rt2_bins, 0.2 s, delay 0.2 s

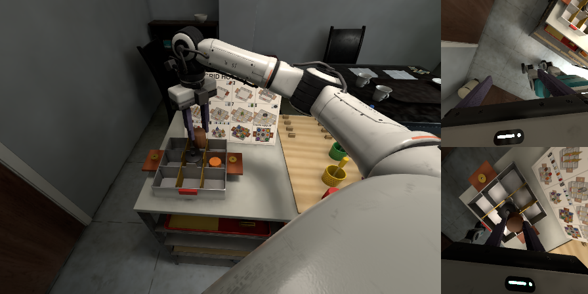R 550 -242 194, -1 0 -100, 13 -99 0, 47. L 302 321 497, 0 0 -100, 0 -100 0, 128. Base. Head -34 45. Camera 137 -46 571, 59 -40 -70, -57 -82 0

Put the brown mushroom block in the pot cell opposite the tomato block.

0 142 151 120 128 128 128 189 128 128 128 128 128 128 0 128 128 128 128 128
